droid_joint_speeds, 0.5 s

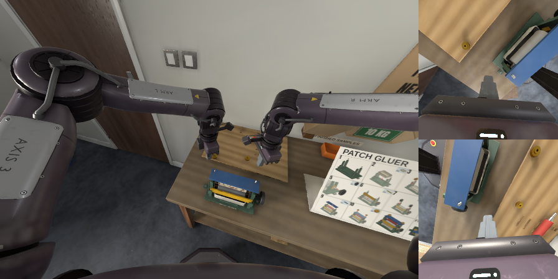R joints 118 43 -125 108 -69 14 -127, 467 -215 960, 0 0 -100, 99 15 0, 0. L joints 112 5 -121 85 -63 24 97, 504 -1 956, 0 0 -100, -95 -30 0, 0. Torso joints 740. Base. Camera 138 -2 1451, 69 0 -73, 0 -100 0

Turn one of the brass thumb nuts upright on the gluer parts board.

[0.07, 0.21, -0.03, 0.14, -0.07, -0.04, 0.08, 0.64, -0.11, -0.07, 0.02, -0.17, 0.11, -0.05, -0.03, 0.64, 0.000, 0.000, 0.000, 0.000]
